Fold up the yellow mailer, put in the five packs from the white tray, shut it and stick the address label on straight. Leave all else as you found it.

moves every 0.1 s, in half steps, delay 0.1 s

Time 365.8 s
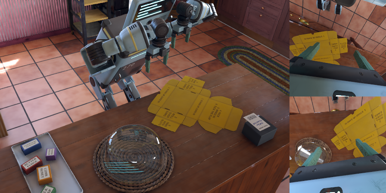C539 R523704566501600500575500566110e453679554 L562713644500600500574500567110e608685699

hold
R500494500e510514490 L500494500e504506491
R498478501e524524478 L498480501e510508476
R498462501499500498500e521502484 L498464501e511498469
R500452500e507470501 L498452501e505486472
R498448501e502456508 L498448501499500498500e500482475
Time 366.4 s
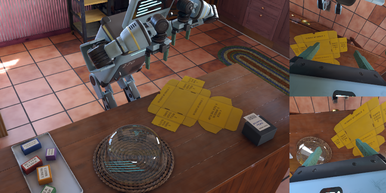C539 R523698567501600499575500566110e456681552 L562706644500600500574500567110e609686695

R500452500e502458508 L500452500e499478482
R502464499e500462504 L502464499e499472494
R503484496501500502500e498472501 L503480496501500502500e502476504
L501496497
hold
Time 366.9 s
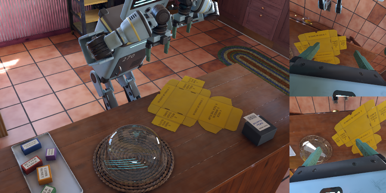C539 R523689566501600499575500566110e456671553 L562697644500600499574500567110e609679691

hold
hold
hold
B499499502
B497494511
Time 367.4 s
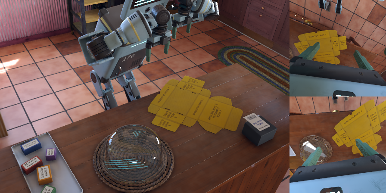C539 R523689566501600499575500566110e456671553 L562697644500600499574500567110e609679691

R500500500 B494486523
B491479535
B488473545
B486470552
L500500500 B485468556
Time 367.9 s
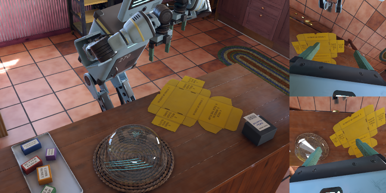C539 R526689570501600499565500576110e462671547 L553697652500600499564500577110e594679706

B485467557
B486468553
B488471548
B490476540
B492484529
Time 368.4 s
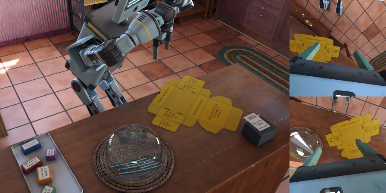C539 R529689575501600500550500587110e469671541 L540697661501600499549500587110e573679720

B495491517
hold
hold
hold
hold
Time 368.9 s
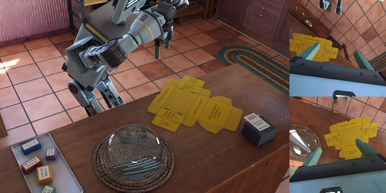C539 R530689576501600500546500589110e472671540 L538697663501600499545500589110e565679724

hold
hold
R501500502
R502502504502502499500
R503504510506502499500
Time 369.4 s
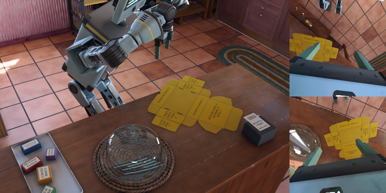C539 R530689576501600500546500589110e472671540 L538697663501600500545500589110e565679724

R503504514509504500500
R504506520511506499500e499502498
R506508528515508499500e496500497
R506508533520510499500e497504495
R507506539522512499500e497506495
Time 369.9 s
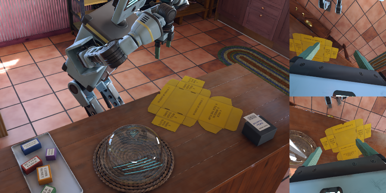C539 R531690582503599511551489585110e472671539 L538697663501600499545500589110e565679724

R506506545525516500500e499510494
R506504549529518503500e499508494
R507500555533518503500e496508493
R505496561537522505500e495510491
R504492562540526510500e498512492
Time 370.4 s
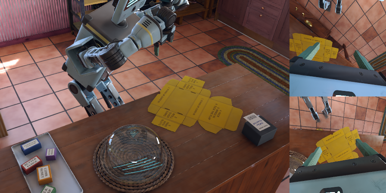C539 R533692596505593537564469570110e472673538 L538697663501600500545500589110e565679724

R506484562543528513500e500514491
R507480564545530517500e497514490
R507472564548532522500e495510491
R506464562551534527500e495510491
R510458556554534532500e496516488
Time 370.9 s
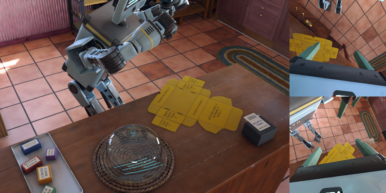C539 R535686613507571570585459532110e471676536 L538697663501600499545500589110e565679724

R515452549557536538500e496518488
R520448541558538544500e496518488
R526444531558538548500e497516490
R532442521561538554500e494516489
R541444510563538559500e494516489
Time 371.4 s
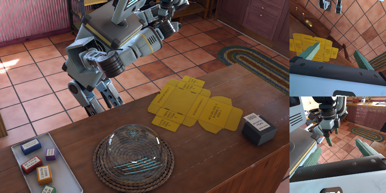C539 R541672625518529594598494483110e470680533 L538697663501600499545500589110e565679724

R548448497564536563500e494516489
R555456484564534568500
R560466472567534573500
R564476463569534574500
R568492457568532577500
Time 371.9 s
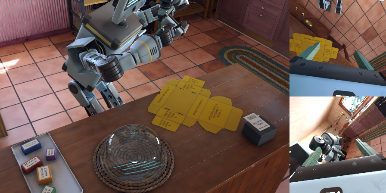C539 R555660621545490589568568473110e469685530 L538697663501600500545500589110e565679724

R567506451569530578500
R565522447569530578500
R560540447569530578500
R554554448572530579500
R544568451571530578500
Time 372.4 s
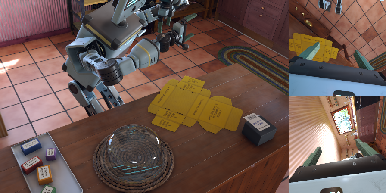C539 R573666607579486560499597524110e469689529 L538697663501600500545500589110e565679724

R534582457568532577500e506514499
R520590462564532577500
R508596468561534576500
R495604473558536573500
R481606481554536571500
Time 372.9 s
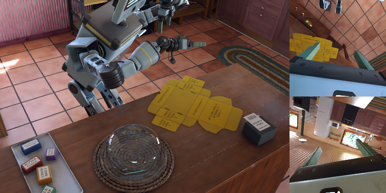C539 R578690597592521532462544581110e470693528 L538697663501600499545500589110e565679724

R466606484549538569500
R456600490542538566500
R444598494535540565500
R435590494530538564500
R429580495525538559500
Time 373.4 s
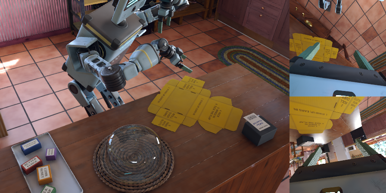C539 R566718593574565518488487598110e472696529 L538697663501600500545500589110e565679724

R426570494519536556500e508512502
R424560498513534554500e513514502
R422552499510532552500e507510501
R426540497506530545500e505506502
R429534495502526542500e504510500
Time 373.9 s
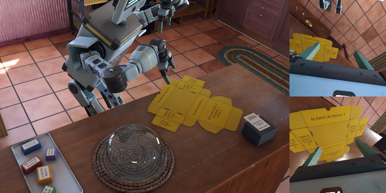C539 R545735592539592510531477592110e474698529 L538697663501600499545500589110e565679724

R431528494500524538500e506506503
R437520493497520533500e504502503
R442514493496518530500e503504501
R450510495494516526500e505506502
R457508496494512523500e505506502
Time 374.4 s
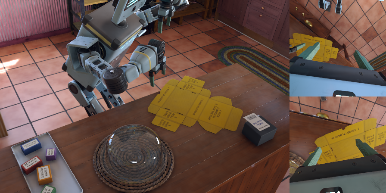C539 R528741590509600504555492583110e475700529 L538697663501600499545500589110e565679724

R465504494496510518500e504504503
R472502495497508515500e503506501
R479502495497506511500
R487502498497504506500
R493500499497502504500
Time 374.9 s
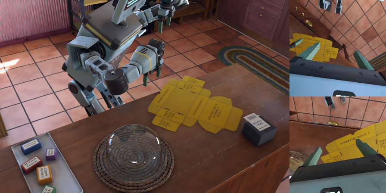C539 R519742589494600499563504578110e476701529 L538697663501600500545500589110e565679724

hold
hold
R502514504500500500460 L516526471499500498490e496492497
R504530507502500499460 L535554443e495488491
R506536508502500499460 L541564433499500498500e499492480
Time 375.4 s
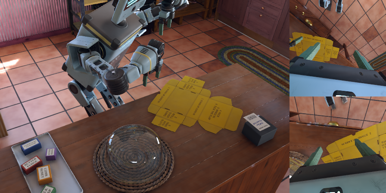C539 R519744590494600499563505578098e476702530 L540701659501600499545500589101e565678724

R506536508500500500460 L543562432498500496500e503498471
R505534509500500500460 L541562433497500495500e509510461
R505534509500500500460 L541562433
R505534509500500500460 L538562432498500496500
R506534508500500500467 L540564431
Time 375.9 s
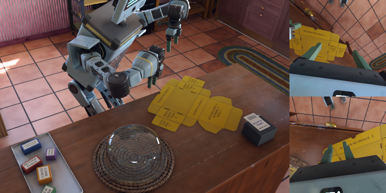C539 R521754592494600499563505578026e478707530 L551718640503600499545500589100e566680714

R506534506 L540562431496500497500
R506536506 L540562431495502496500
R505534509 L539562434
R506534508 L539562434498500496500e499526444
R506534506 L540562431498500496500e497528443
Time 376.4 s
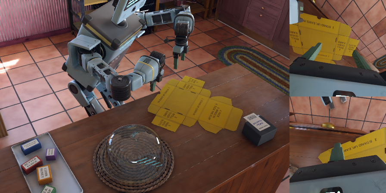C539 R522764594494600499563505578000e480712532 L562735622506600497545500589100e569689700

R506536506 L540562431497500495500e497540443
R506534506502500499500 L540564431
R506532506 L539564434498500496500
R505522504 L533568439
R504514503 L526576447496500497500
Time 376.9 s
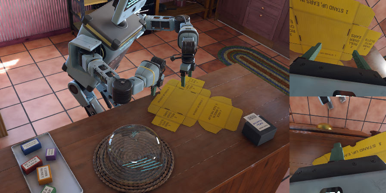C539 R524773596494600500563504578000e482718533 L573752603509600496545499589100e567699683

R503508501 L514586463
R501508502 L504590478
R501510502 L499566489e496532488
R501510502 L500538496e497512490
R501512502 L498526496
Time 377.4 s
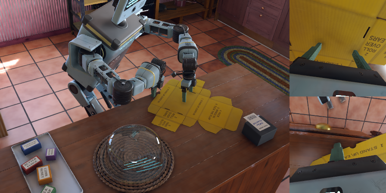C539 R524775596494600500563504578000e482719534 L576773596509599495545500589100e564711674

R502514504 L498526496
L499522498
R502516504
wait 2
R511512499 L497526499
R518508495 L494532501
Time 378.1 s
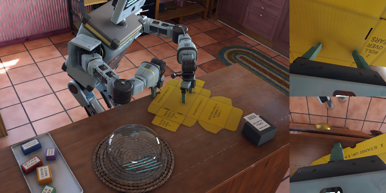C539 R524775596495600499563504578000e482719534 L576773596510599495545500589100e564712674

R526506493
R527502490502500499500
R519500490510498493500
R519498490517498486500e466502475
R518496491522498481500
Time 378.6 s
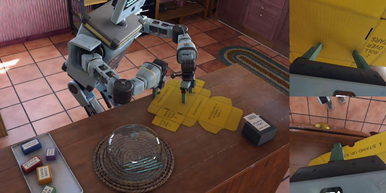C539 R526775596494600503561501579000e482720533 L576773596511599494545500589100e564712674

R518496491523498479500
R519496490522498477500
R519494490522496477500
R518494488519494476500
R518494488514490475500
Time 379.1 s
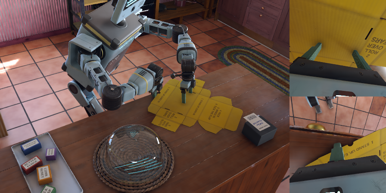C539 R526774596507597525556476579000e469724526 L576773596511599494545500589100e564712674

R518496488509486475500
R518496488506484474500
R518494488505484472500
R518494488504484470500
R518492488503486471500
